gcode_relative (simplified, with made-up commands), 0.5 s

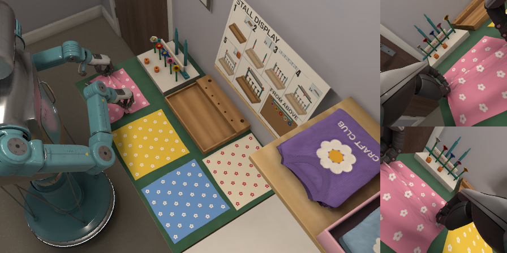R 401 123 46, 0 0 -100, 96 29 0, 0, tips 16 41 123, 22 47 125, 5 46 124. L 345 311 50, -1 0 -100, -96 -29 1, 0, tips 20 -48 122, 22 -62 124, 4 -45 123. Base. Camera 412 -815 1399, 15 49 -86, 96 -26 2

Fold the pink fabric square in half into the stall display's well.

T1 G91 G1 X0.3 Y-0.3 Z4.1
T2 G91 G1 X0.0 Y0.2 Z3.9
